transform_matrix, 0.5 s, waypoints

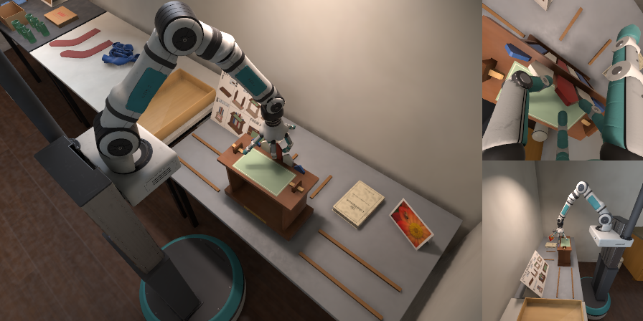R 510 -217 349, 4 -2 -100, -30 -95 0, 61, tips 0 -39 147, 110 -36 132, 22 31 147, -22 31 146, -113 -37 129. Base. Camera -127 -747 1365, 39 46 -79, 67 -73 -9
matrix: 0.952 -0.304 0.039 0.510 -0.304 -0.953 -0.017 -0.217 0.042 0.004 -0.999 0.349; gripper: 0.061; thumb: 0.000 -0.039 0.147; index: 0.110 -0.036 0.132; middle: 0.022 0.031 0.147; ring: -0.022 0.031 0.146; little: -0.113 -0.037 0.129
base: 0.000 0.000 0.000

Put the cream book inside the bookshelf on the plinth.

matrix: 0.941 -0.305 0.143 0.509 -0.299 -0.952 -0.063 -0.217 0.156 0.017 -0.988 0.406; thumb: 0.000 -0.038 0.147; index: 0.113 -0.037 0.129; middle: 0.023 0.031 0.147; ring: -0.023 0.031 0.146
base: 0.000 -0.001 0.000
